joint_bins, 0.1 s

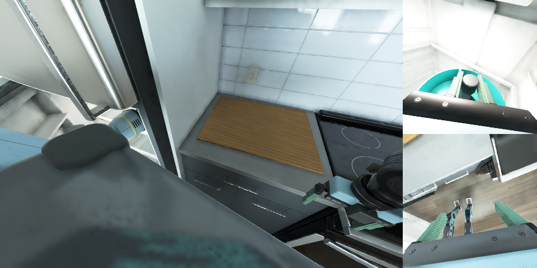R joints 70 45 -60 120 76 -107 67, 380 -207 1015, 0 0 -100, 0 -100 0, 110. L joints 36 54 -23 63 -10 -26 -106, 587 697 965, 79 54 -28, 57 -82 1, 31. Torso joints 511. Base. Head 32 45. Camera 91 43 1438, 60 37 -71, 53 -85 0

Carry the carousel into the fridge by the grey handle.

128 128 128 128 128 128 128 255 128 128 128 128 128 128 128 63 128 128 128 128 128 128
